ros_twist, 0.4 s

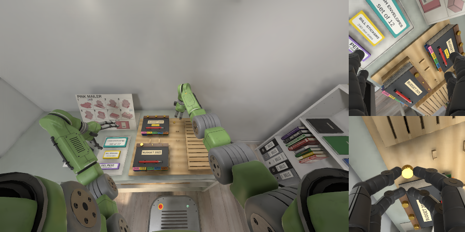R 685 -44 136, 3 11 -99, -96 27 0, 15, tips 19 -14 147, 18 17 146, -18 8 144, -18 -10 145. L 455 383 244, 30 -21 -93, 75 -54 37, 126, tips 18 74 147, 18 -74 147, -18 -74 147, -18 74 147. Base. Camera 111 0 833, 63 -1 -77, -1 -100 0

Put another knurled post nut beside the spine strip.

right_twist: {linear: {x: -0.056, y: 0.035, z: 0.023}, angular: {x: 0.00, y: 0.00, z: 1.42}}
right_gripper: {position: 0.001}
right_thumb: {thumb_x: 0.000, thumb_y: 0.000, thumb_z: 0.000}
right_index: {index_x: 0.000, index_y: -0.003, index_z: 0.000}
right_middle: {middle_x: 0.000, middle_y: -0.003, middle_z: 0.000}
right_ring: {ring_x: 0.000, ring_y: 0.003, ring_z: -0.003}
left_twist: {linear: {x: 0.000, y: 0.000, z: 0.000}, angular: {x: 0.00, y: 0.00, z: 0.00}}
left_gripper: {position: 0.126}
left_thumb: {thumb_x: 0.000, thumb_y: 0.000, thumb_z: 0.000}
left_index: {index_x: 0.000, index_y: 0.000, index_z: 0.000}
left_middle: {middle_x: 0.000, middle_y: 0.000, middle_z: 0.000}
left_ring: {ring_x: 0.000, ring_y: 0.000, ring_z: 0.000}
cmd_vel: {linear: {x: 0.000, y: 0.000}, angular: {z: 0.000}}
